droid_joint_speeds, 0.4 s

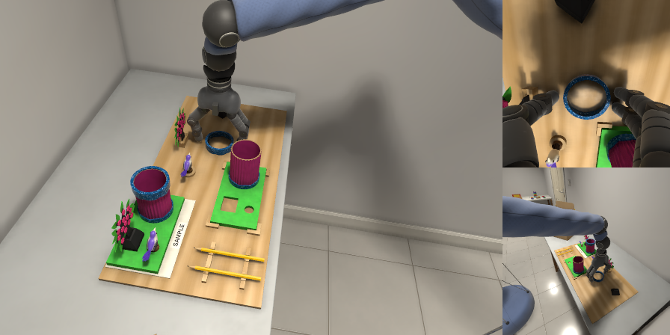R joints 105 22 -125 69 -67 23 -62, 960 -227 796, 0 -1 -100, -94 -34 0, 96, tips 0 -60 177, 15 58 178, -15 58 178. Torso joints 571. Base. Camera 569 408 1469, 28 -63 -72, -88 -47 7

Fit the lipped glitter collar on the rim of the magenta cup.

[-0.01, 0.00, 0.00, 0.00, 0.00, 0.00, 0.00, 0.45, 0.000, 0.007, -0.001, 0.000, -0.016, 0.000, 0.000, -0.016, 0.000, 0.000, 0.000, 0.000, 0.000]
